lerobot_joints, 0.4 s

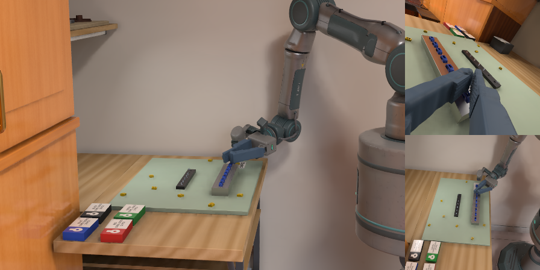R joints 29 66 102 82 79 5, 566 -25 63, 39 89 -22, 92 -37 11, 2. Torso joints 222. Base. Camera -243 1725 536, 44 -87 -21, -89 -45 -1
{"j1.pos": 29.3, "j2.pos": 65.8, "j3.pos": 102.5, "j4.pos": 81.8, "j5.pos": 78.7, "j6.pos": 5.2, "grip.pos": 2, "t1.pos": 221.7, "forward.pos": 0.0, "left.pos": 0.0, "turn_left.pos": 0.0}

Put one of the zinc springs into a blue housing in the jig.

{"j1.pos": 29.3, "j2.pos": 66.3, "j3.pos": 102.1, "j4.pos": 81.8, "j5.pos": 78.8, "j6.pos": 5.1, "grip.pos": 0, "t1.pos": 221.7, "forward.pos": 0.0, "left.pos": -0.3, "turn_left.pos": 0.0}
